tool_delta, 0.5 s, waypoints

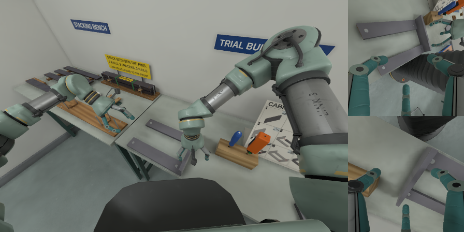R 90 503 266, 15 99 7, -83 9 54, 119, tips 0 -68 147, 58 34 147, -59 34 147. L -234 419 376, 65 74 -13, 72 -67 -20, 93, tips 0 59 147, 45 -26 147, -45 -26 147. Base. Camera 621, 0 71 70, 100 0 0

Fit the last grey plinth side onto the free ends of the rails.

R505484497503493506501t500500500i500500500m499500500 L488523483501503490465t500483500i484509500m516509500 B500500500
